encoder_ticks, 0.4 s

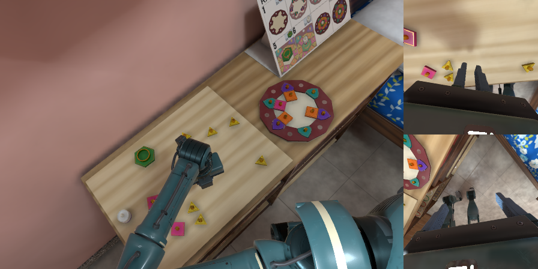R joints 106 52 -89 120 -75 97 -111, 371 -189 1053, 0 0 -100, 0 -100 0, 110. L joints 79 103 -91 130 85 -79 44, 272 420 909, 0 -1 -100, 30 -95 1, 20. Torso joints 389. Base. Camera 45 357 1668, 44 8 -89, -5 -99 -11
3249,2640,1041,3419,1198,3149,790,110,2948,3225,1012,3522,3012,1149,2551,20,389,0,0,2048

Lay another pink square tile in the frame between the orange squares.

3244,2641,1037,3422,1192,3145,791,110,2954,3439,962,3521,3016,1196,2314,20,393,0,0,2048
